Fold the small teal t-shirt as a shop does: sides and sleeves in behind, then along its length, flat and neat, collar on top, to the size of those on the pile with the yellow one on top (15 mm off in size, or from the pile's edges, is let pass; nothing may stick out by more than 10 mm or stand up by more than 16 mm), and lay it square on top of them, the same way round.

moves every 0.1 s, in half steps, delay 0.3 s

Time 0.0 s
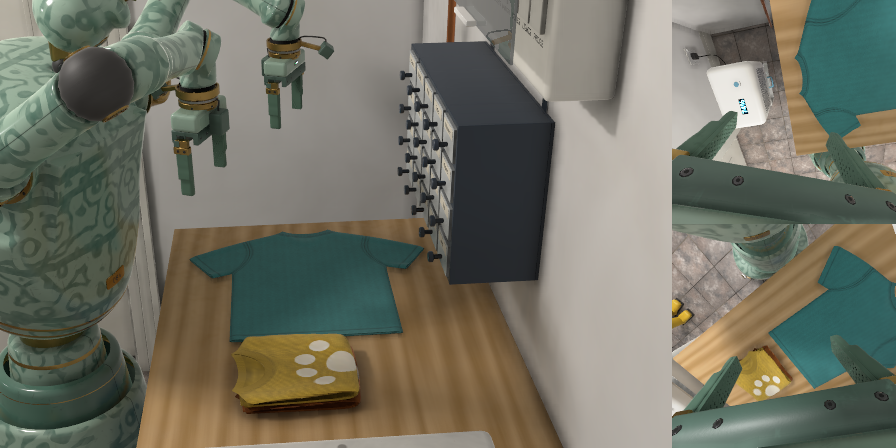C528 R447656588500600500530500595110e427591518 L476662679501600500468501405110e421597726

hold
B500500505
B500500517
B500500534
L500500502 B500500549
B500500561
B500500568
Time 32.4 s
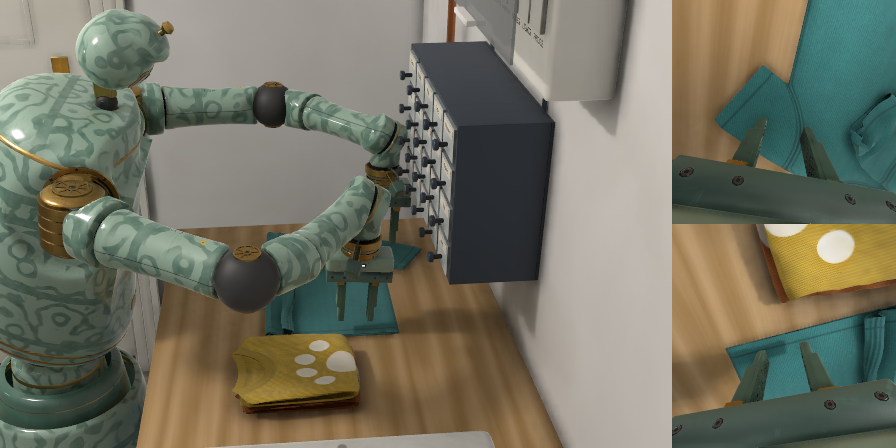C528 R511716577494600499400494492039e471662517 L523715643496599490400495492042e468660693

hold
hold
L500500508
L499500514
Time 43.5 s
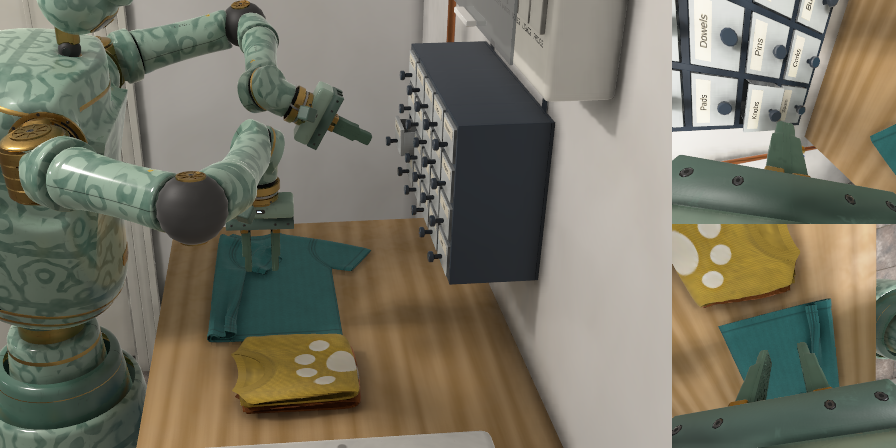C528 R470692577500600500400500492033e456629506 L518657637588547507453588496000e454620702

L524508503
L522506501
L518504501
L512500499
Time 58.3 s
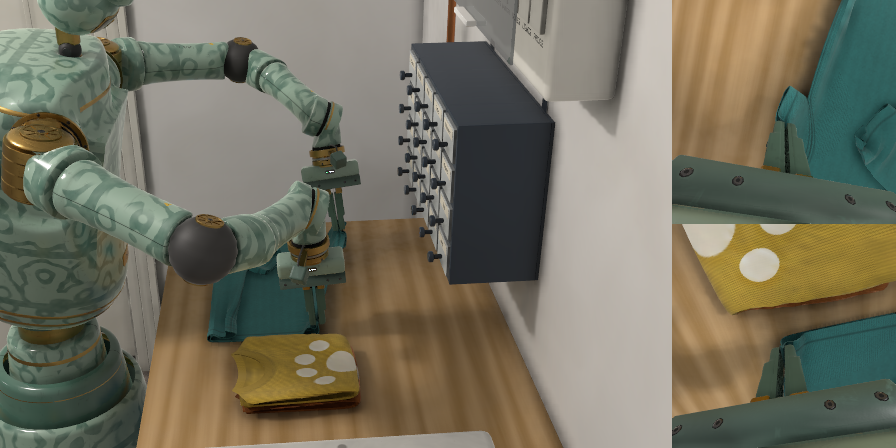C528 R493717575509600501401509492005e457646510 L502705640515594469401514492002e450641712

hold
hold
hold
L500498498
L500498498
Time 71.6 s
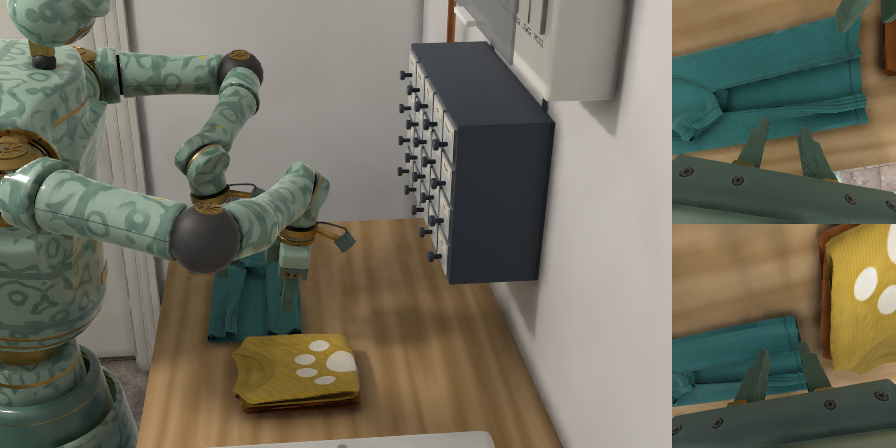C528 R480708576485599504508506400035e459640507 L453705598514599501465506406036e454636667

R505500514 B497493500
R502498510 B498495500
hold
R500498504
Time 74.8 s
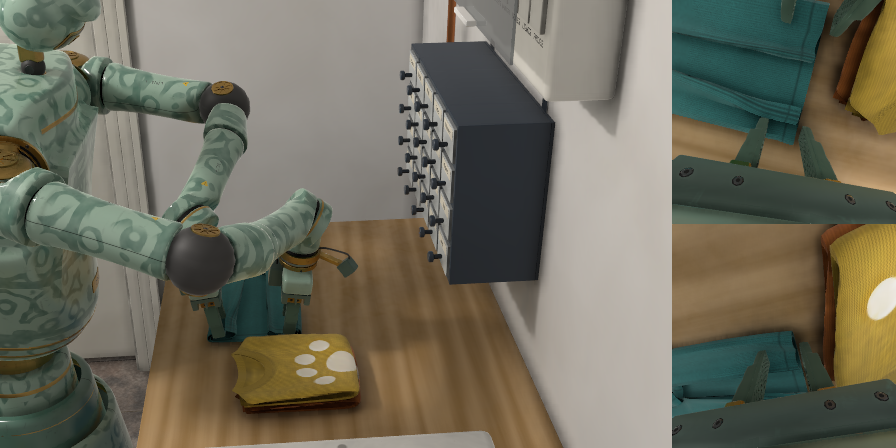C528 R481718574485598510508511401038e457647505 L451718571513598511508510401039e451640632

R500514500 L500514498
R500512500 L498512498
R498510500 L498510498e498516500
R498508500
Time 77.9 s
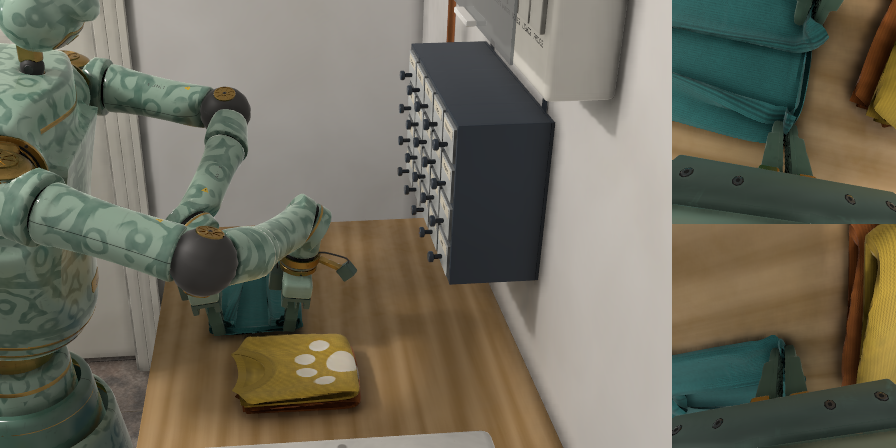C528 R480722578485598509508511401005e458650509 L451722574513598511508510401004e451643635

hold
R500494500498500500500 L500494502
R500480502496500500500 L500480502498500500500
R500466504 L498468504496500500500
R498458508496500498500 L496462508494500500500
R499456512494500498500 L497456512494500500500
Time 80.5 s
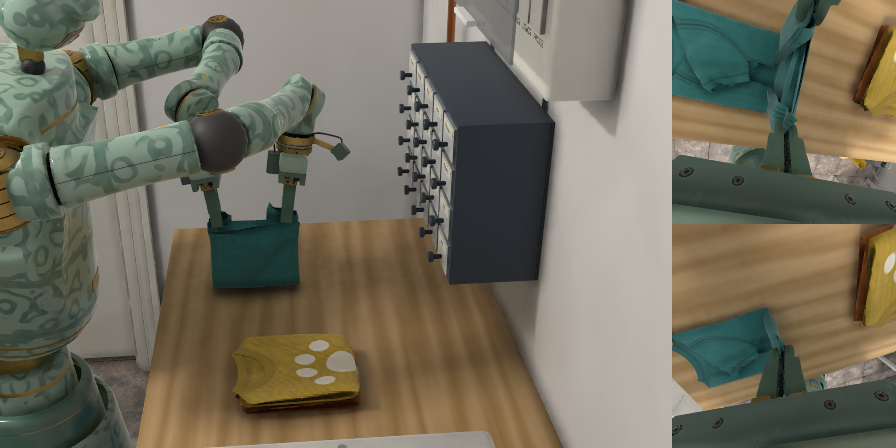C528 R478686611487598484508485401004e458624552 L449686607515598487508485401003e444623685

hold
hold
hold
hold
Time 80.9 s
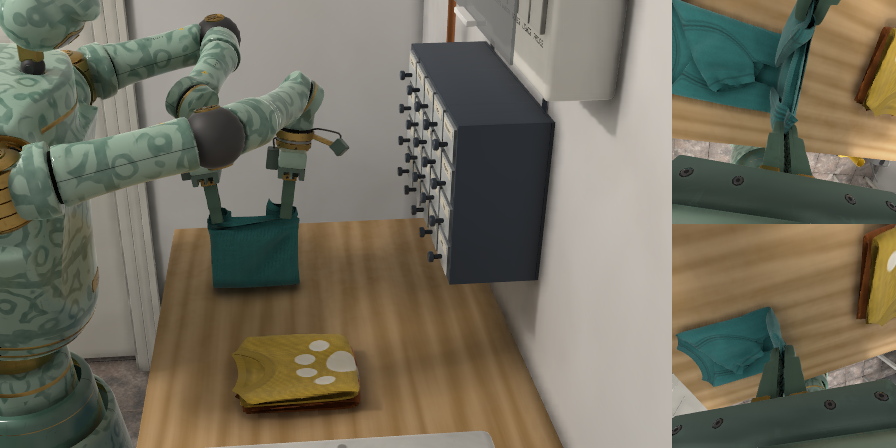C528 R478685613488598484507485401004e457624555 L448685609515598486508485402003e442623688

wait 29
R500498496 L498498498 B500500501
R502498492 L498498492498502500500 B500501503
R501498486498502500500 L499500486e506508492 B500503505
R501500480498504500500 L501500484500504500500e509508486 B500504507
R501500474500504500500 L501500480500504500500e511504480 B501505509
R503500466500504500500 L501498472500504500500e515504471 B501505512
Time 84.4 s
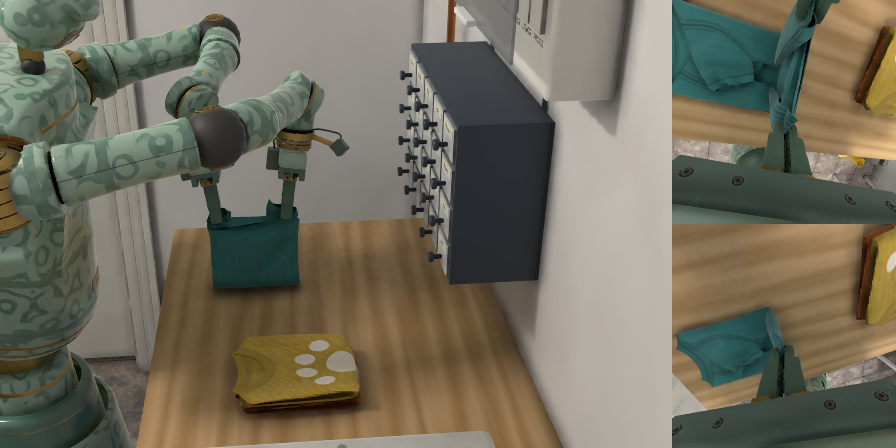C528 R478685613488598484508485402004e457624555 L448685609515598485508484402003e442623688

R503498460500506500500 L501498466500506500500e517504466 B501506514
R503498456500506500500 L501500462498508500500e515498466 B501508516
R504498452500506500500 L502498458498508500500e516498462 B501509518
R504500448498508500500 L502500456498508500500e518504458 B501509520
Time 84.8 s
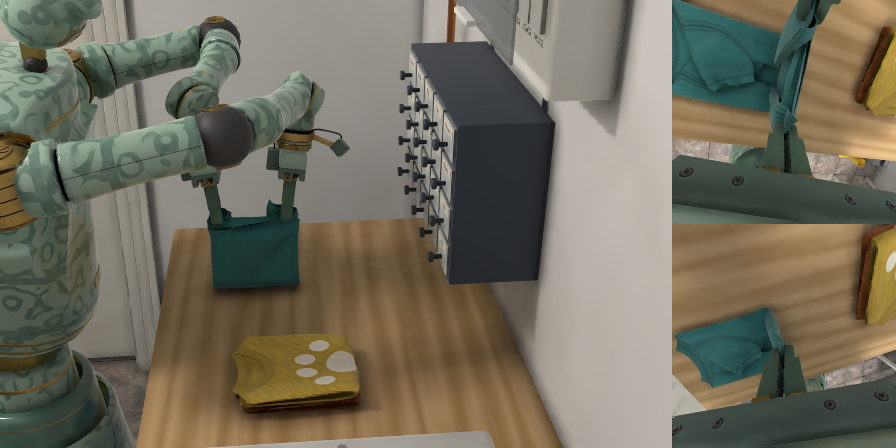C528 R478686613488598483508484402004e460623554 L448685608515598486508485401003e442624688

R503500442498508500500 L503500452500508500500e521508456 B501510521
R504498440500508500500 L504498450500508500500e520506453 B501511521
R505498438500510500500 L503498448498510500500e517500451 B501511522
R504498436500510500500 L502498446498510500500e517504451 B501511524
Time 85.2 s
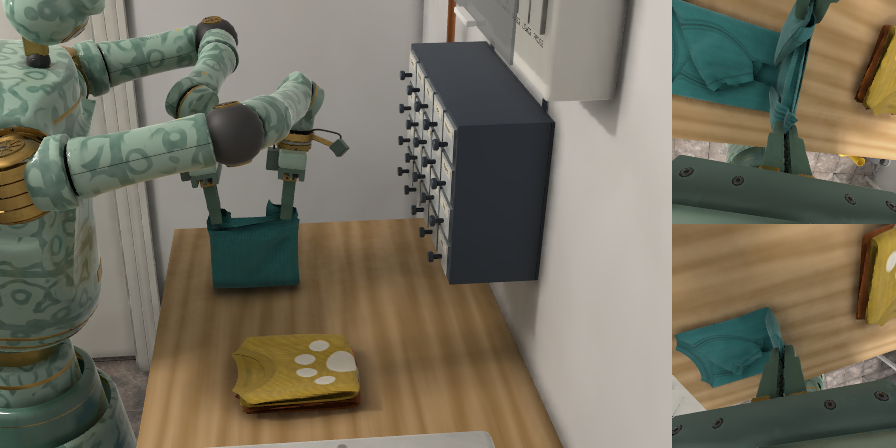C528 R478686613488598483507484402004e465621552 L448686608515598486507484402003e441624688

R504498434500510500500 L503498444500510500500 B501511525
R505500434498510502500 L504500444500510500500 B501512525
R506498434498510502500 L505498444498510498500 B501512524
R505498434498508500500 L504498446498510498500 B501512524
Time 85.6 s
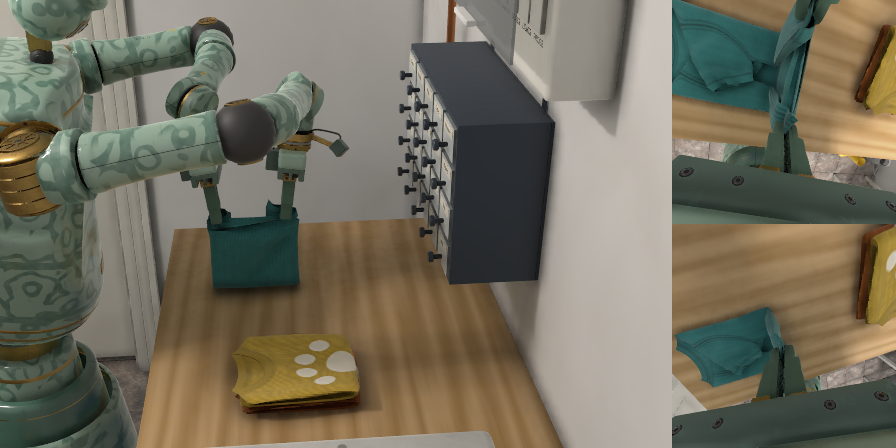C528 R478685613488598484507485401004e469620551 L448685608515598486507485401003e439625688

R504498436500508500500 L502500446498510500500 B501511523
R505498438500510500500 L503500446500510500500 B502511523
R506498440500510500500 L504500450500508500500 B502510522
R504498444498508500500 L502498453498508500500 B501510521
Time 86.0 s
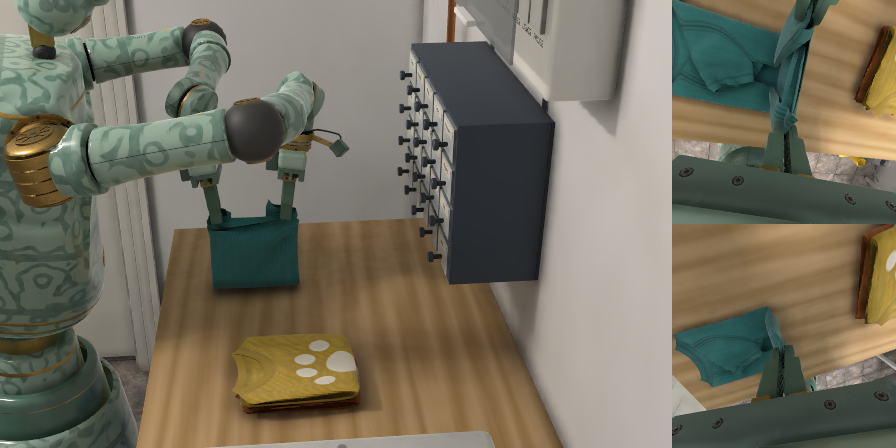C528 R478685613488598483508484402004e472619551 L448685608515598486507485401003e435625688

R503500449498506500500 L502498457498508500500 B501509519
R503498453500506500500e492494457 L502498459500508500500 B501509517
R505498458500506500500 L503500464500506500500 B501508516
R502498461500506500500 L501500467498506499500e505514474 B500507514
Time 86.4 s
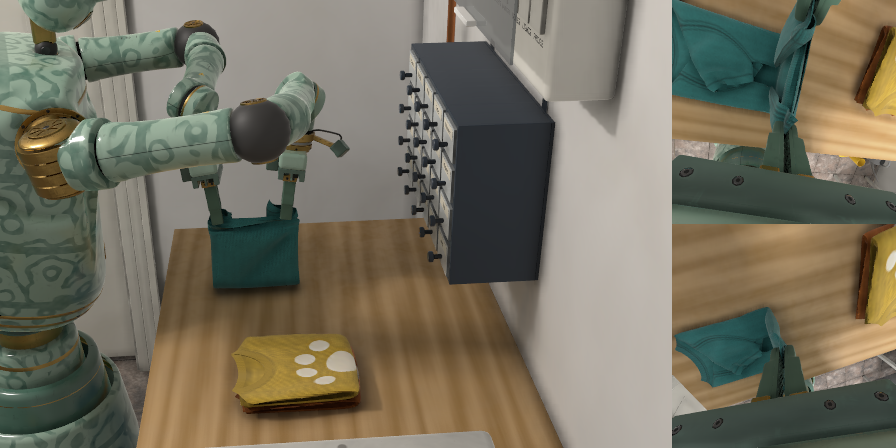C528 R478685613487598483507484402004e474619550 L448685608515598486507484402003e431626687

R500500469498504499500 L499498473498504499500 B500506512
R502500473500504500500 L500498477500504500500 B501505510
R501498482 L503498484 B501503508
R502500488500502500500 L501500490500502500500 B500502505
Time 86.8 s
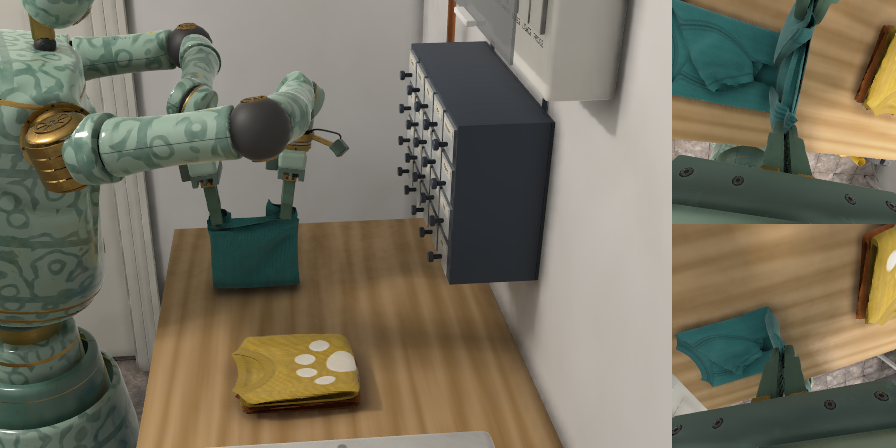C528 R478685613488598483508484402004e474619550 L448685608515598485507484402003e427628687

R501498492 L498500493
hold
R498498499
hold
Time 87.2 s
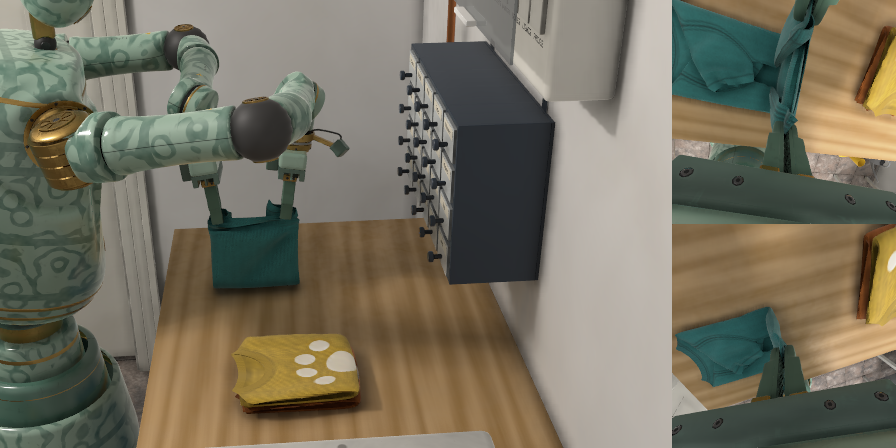C528 R478686613487598484507484401004e475619551 L448685609515598486508485401003e426628687

hold
R499498504 L499498504
R496498518498500499500 L498498518498500499500
R495496534494500500500 L497496535494500500500
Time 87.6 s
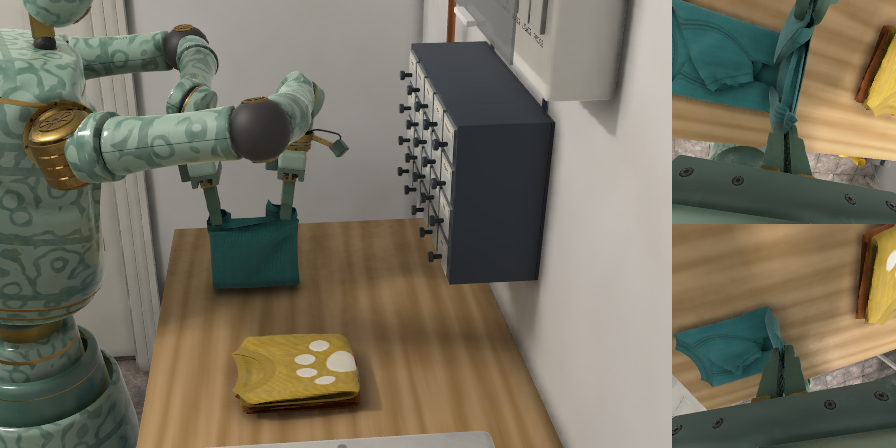C528 R478685613487598484507484402004e474619550 L448685608515598486508485401003e426628686

R496498545492498499500 L496496545492500499500
R497500549494498498500 L495500549494500500500
R497504549494500498500 L493504548494500500500
R496506551494500500500 L494508551494500500500
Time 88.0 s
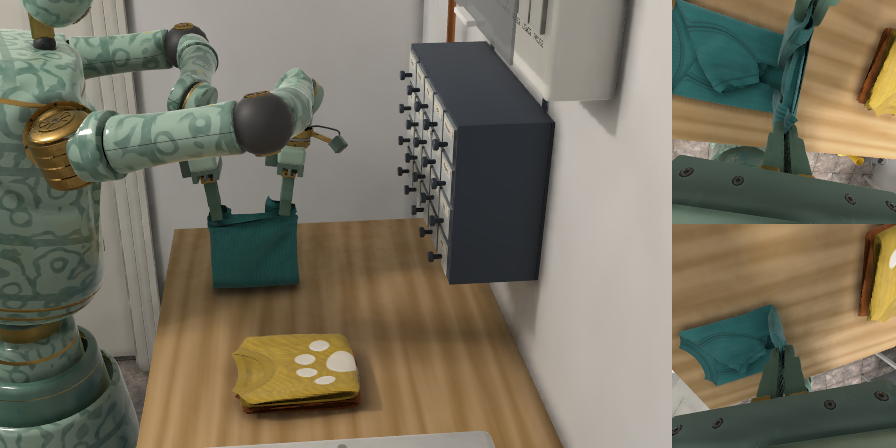C528 R477685617487597481507482402004e475618555 L448685613515597483508482402003e426628691

R496512553492500499500 L496512553492500499500
R496516553492500498500 L494516553491500501500
R494520551492500498500 L494518551492500499500
R495522549492500498500 L494522546492500499500e468540555
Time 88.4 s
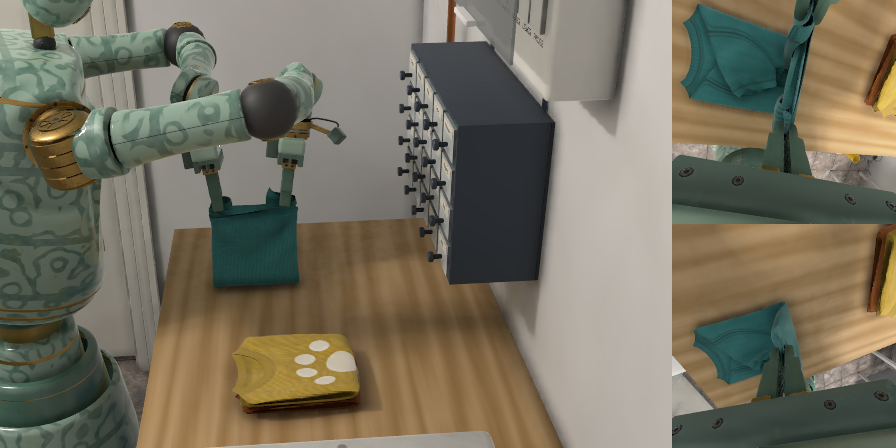C528 R477686628487596476508477403004e476618568 L447686624516596479508477403003e422631704

R495526547494500500500 L496526545494500500500e467544550
R496530545494500500500 L496530545494500500500e464542547
R498532539492500498500 L495532541492500499500e463538543
R499532537492500498500 L495534536492500499500
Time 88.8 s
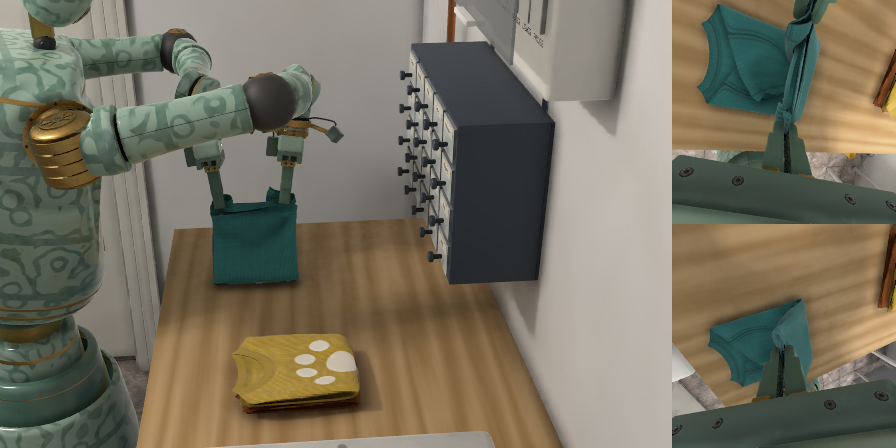C528 R476691639488595470507471405004e475620583 L446691634516595473508471405003e416638716

R497536535494500498500 L495536534494500500500
R497538530494498498500 L497536530494500500500
R498536527494498498500 L498536527494500500500
R498536525494500498500 L496536524494500500500
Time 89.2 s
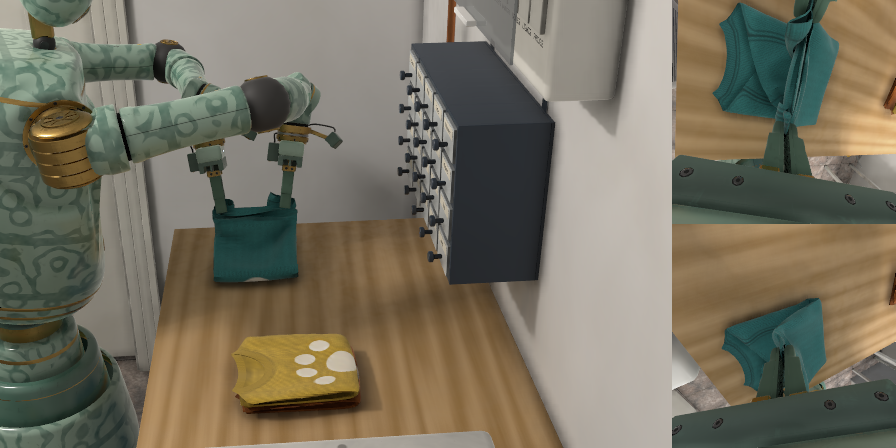C528 R475698648488593465507466406004e472626596 L445698643517593468508466406003e408646726

R498532518496500499500 L496534520494500500500
R500530515496500499500 L498530514494500500500
R499526510496500499500 L499526510
R497522510496500499500 L498522508496500499500
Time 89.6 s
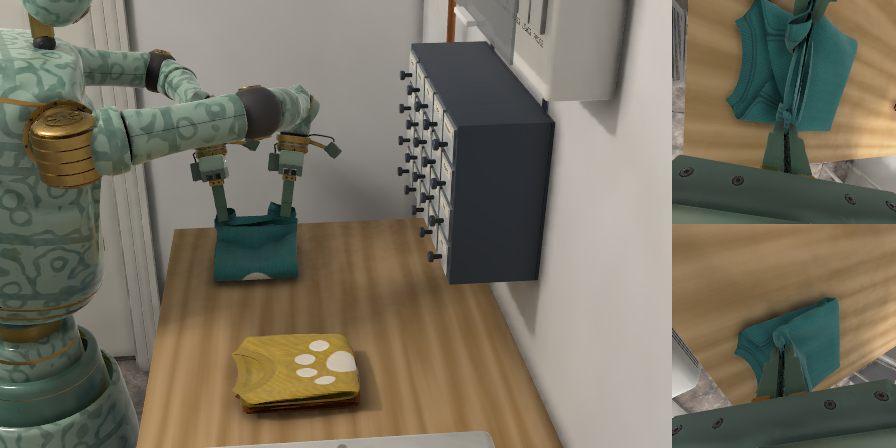C528 R474706653489591461507462408004e467633605 L445706649516592464507462408003e401653731

R498512506 L496512505
R499504502
hold
hold
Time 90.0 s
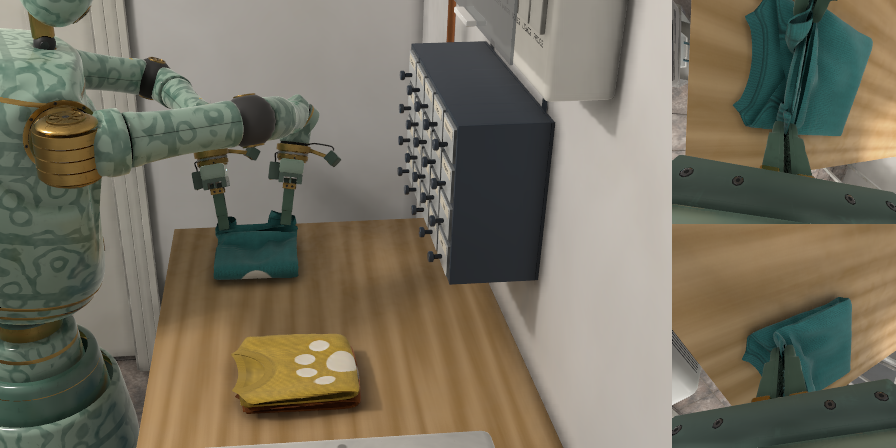C528 R474712656489590459507459409004e464639611 L445712651517590461507459409003e397659733

hold
hold
R503498499
hold
L500500500
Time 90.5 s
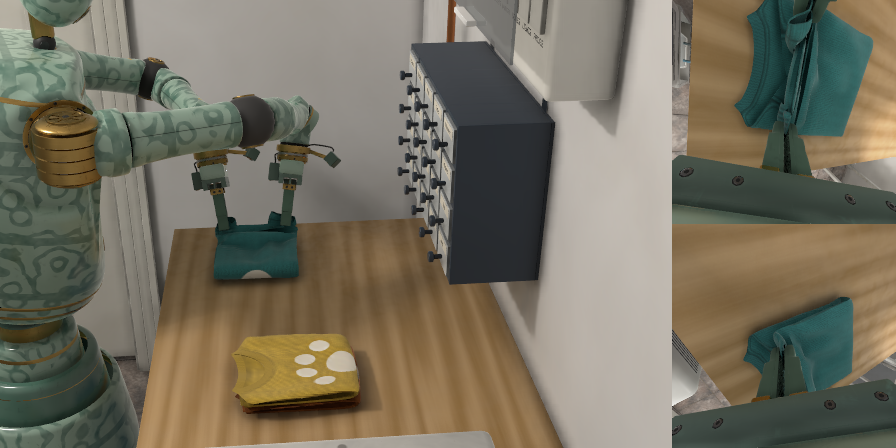C528 R474712656489590459507459409004e464639611 L445712651517590461507459409003e397659733

hold
hold
R498504499498500499500 L496504499498500499500
R498508499496500499500 L496508499496500501500
R498510499494498498500 L496510499496500501500
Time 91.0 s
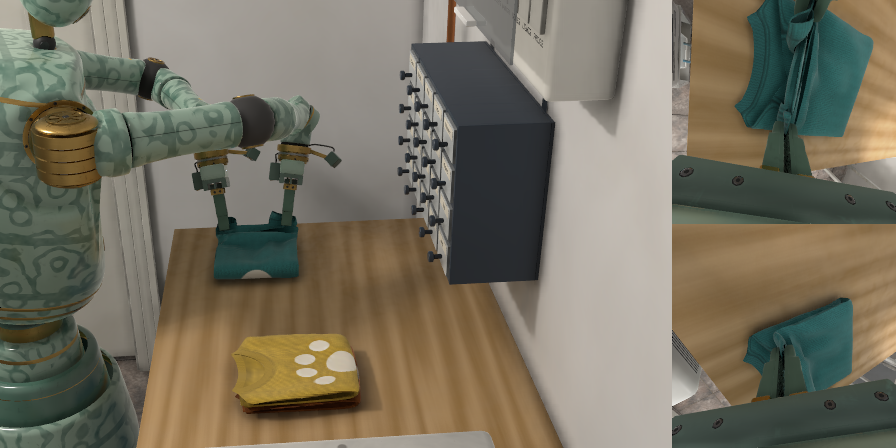C528 R475712656489590459507459409004e464639611 L445712652517590461507459409003e397659733

R499510497494498498500e493518508 L497510501496500501500
R497510497496500501500 L497510501494500498500
R497510497496500501500 L498510499494500498500
R499508497496500499500 L496508499496500501500
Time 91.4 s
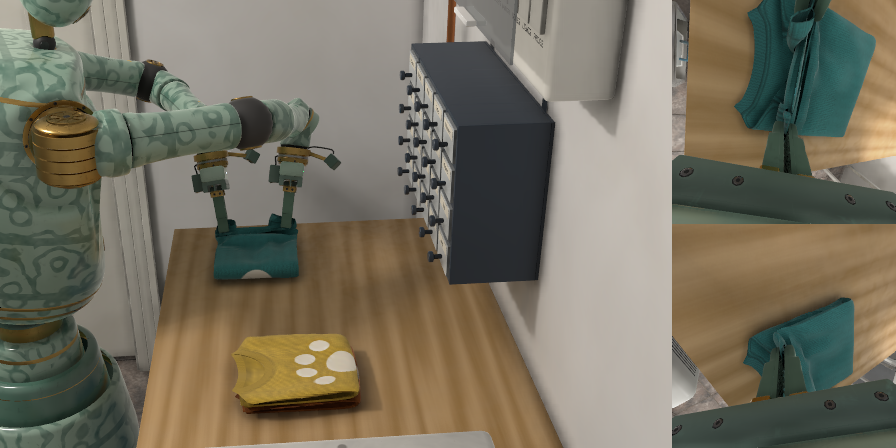C528 R474713656490589456507457410004e462641613 L445713651517590459507457410003e395661734

R499508497496500499510 L496508501496500501510
R498504499498500499506 L497504501498500499506
R499500504500500500504 L499498504500500500506
R498496506 L498494506
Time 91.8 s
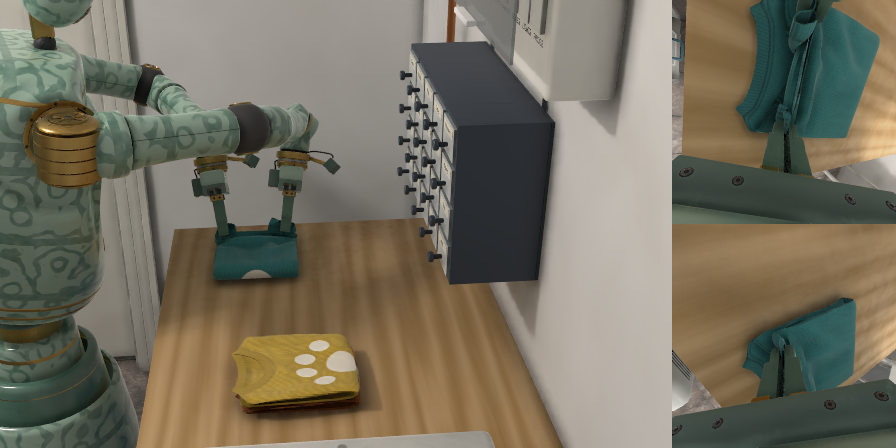C528 R474715655490588454507454411004e461643614 L444715652517588456507455411003e393663734

R498494506502500501512 L498494506503500499509
R498494506 L498496506
R500494506502500501509 L500496506502500501509
R498494506 L500494506
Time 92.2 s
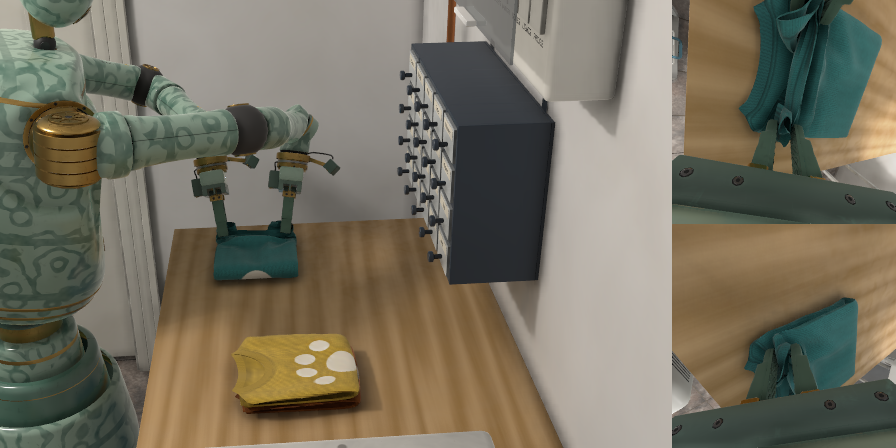C528 R474716656490588453507454412018e460644615 L444716652517588455507454412018e392663735

R498494506503500499509 L500494506502500501509
R498494506 L498494506
R498496506502500501500 L499496504503500499500
L499496502
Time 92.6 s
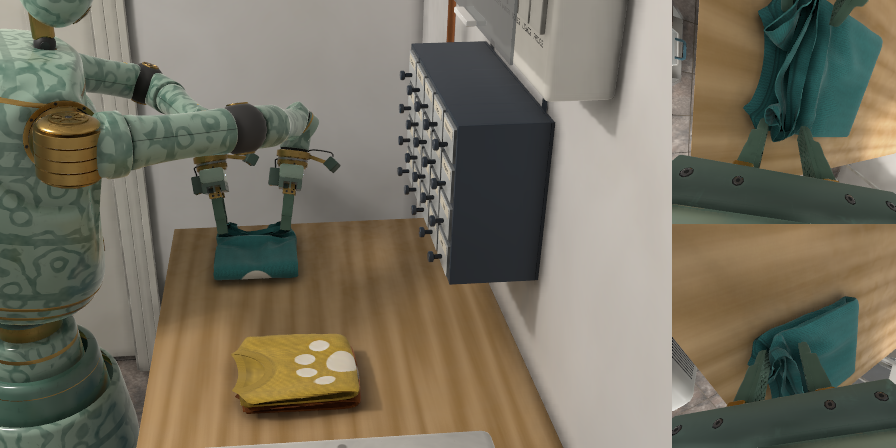C528 R474715657489588454507455411036e460644616 L444715654517588457507455411036e392662735

hold
hold
R500498500
hold
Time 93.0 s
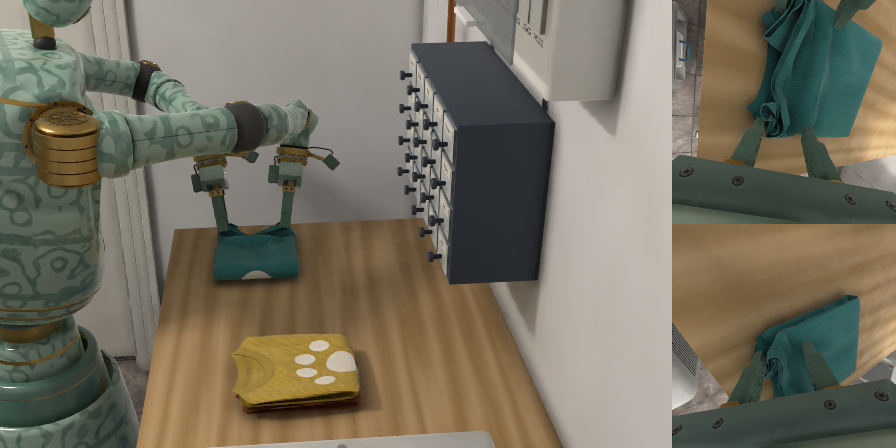C528 R474714658489589455507456411045e460643616 L444714655518589458507456410045e392661736

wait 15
R498500499503500499500 L499500502502500501500
R498500506508500501500 L498500506508500501500
R498500512515500500500 L498500512515500500500
R498500514518500502500 L500500515518500502500
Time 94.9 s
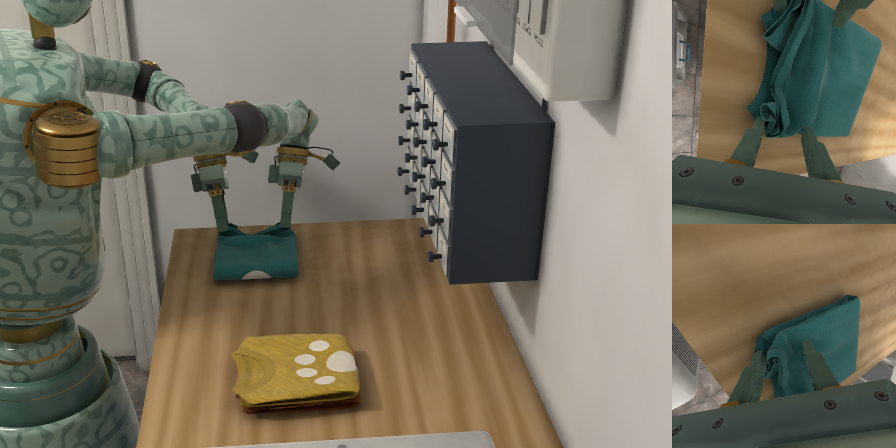C528 R474714658489589456507456410045e460643616 L444714655518589458507457410045e392661736

R498500514518500502500 L501502517520500502500
R498500514518500502500 L499502516520500502500
R497500516521500500500 L499500516518500502500
R499502516521500500500 L500500515518500502500
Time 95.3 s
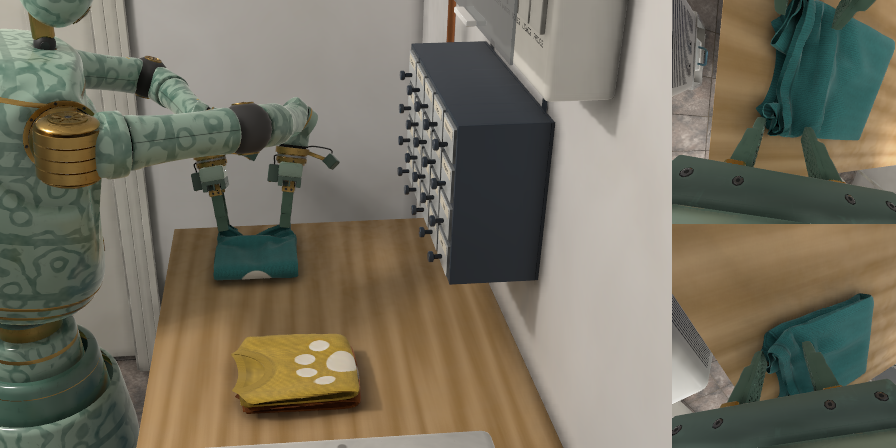C528 R473714661489594466507467406045e463642611 L444714658517594469508468406045e396657735

R500502515518500502500 L500502515518500502500
R498504512516500501500 L500502513516500501500
R497504510515500500500 L500504513515500500500
R497504510512500502500 L501504511513500500500
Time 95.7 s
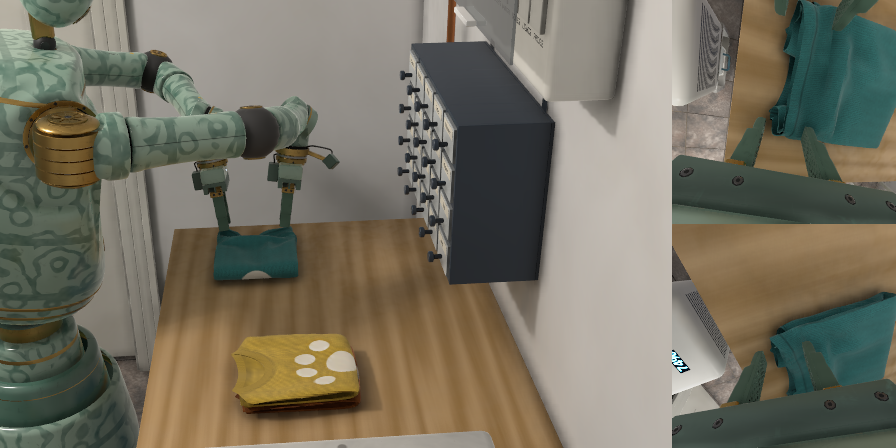C528 R473715664488597479508479402045e466642607 L444715661515597481508479403045e399654733

R497504510510500501500 L501506509513500500500
R497506510510500501500 L499506508512500502500
R498506508513500500500 L499504508512500502500
R499506508513500500500 L499504510513500500500
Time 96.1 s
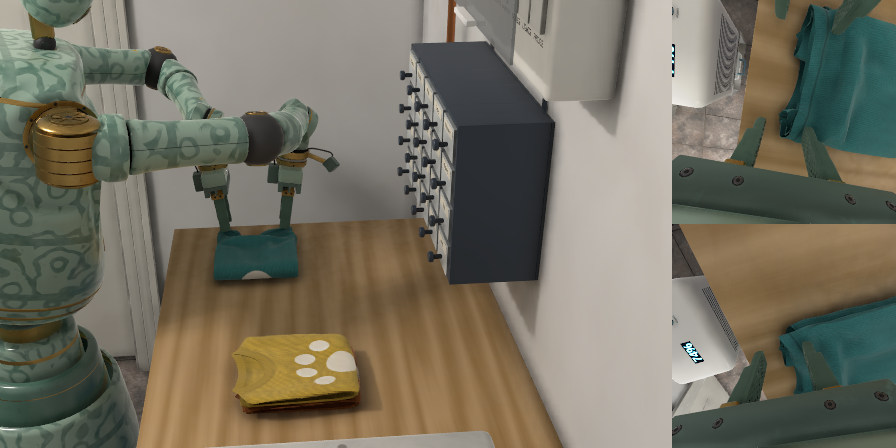C528 R473716667487598488508489401045e468643603 L444716663515598490508489401045e402652731

R497504510512500502500 L499506508511500499500
R498502506 L498504506506500500500
R499500502
hold
